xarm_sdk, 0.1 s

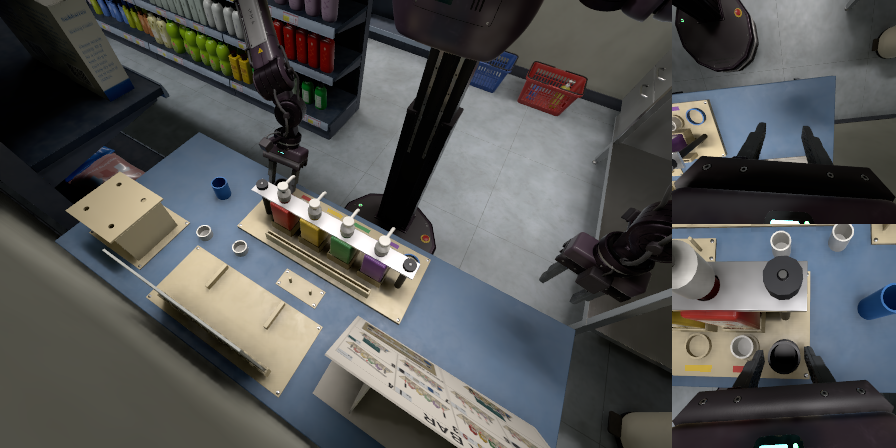R 418 -246 54, 37 4 -93, 10 -99 0, 56. L 404 431 185, 0 0 -100, 20 98 0, 51. Base. Camera 824 150 719, -48 -25 -84, -53 85 4
right.set_servo_cartesian([417.9, -245.5, 53.6, 179.9, -21.9, 5.8])
right.set_gripper_position(436)
left.set_servo_cartesian([403.5, 430.7, 184.9, -179.9, -0.2, 168.6])
left.set_gripper_position(390)
base.move(0.0, 0.0, 0.0)

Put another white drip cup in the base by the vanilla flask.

right.set_servo_cartesian([419.5, -246.3, 78.1, 179.9, -21.9, 5.9])
left.set_servo_cartesian([403.4, 430.9, 184.9, -179.9, -0.2, 168.6])
base.move(0.0, -0.1, 0.0)
